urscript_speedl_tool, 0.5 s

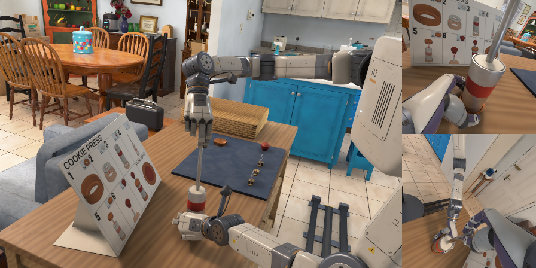R 32 362 810, 0 100 0, 12 0 -99, 3, tips 15 37 124, 24 54 125, 6 57 124, -10 43 56, -22 41 51. L 31 637 804, 11 67 74, 99 0 -14, 58, tips 15 -10 124, 24 -83 126, 6 -83 125, -11 -43 56, -22 -42 51. Base. Camera 656, 3 38 92, 100 -8 0

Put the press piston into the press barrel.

speedl(in_tool([0.000, 0.000, 0.039, 0.00, 0.00, 0.00]), a=5) # right
rq_move(255) # right
set_thumb([0.000, 0.000, 0.000]) # right
set_index([0.000, 0.000, 0.000]) # right
set_middle([0.000, 0.000, 0.000]) # right
set_ring([0.000, 0.000, 0.000]) # right
set_little([0.000, 0.000, 0.000]) # right
speedl(in_tool([0.000, 0.000, 0.000, 0.00, 0.00, 0.00]), a=5) # left
rq_move(140) # left
set_thumb([0.000, 0.000, 0.000]) # left
set_index([0.000, 0.000, 0.000]) # left
set_middle([0.000, 0.000, 0.000]) # left
set_ring([0.000, 0.000, 0.000]) # left
set_little([0.000, 0.000, 0.000]) # left
set_base([0.000, 0.000, 0.000])
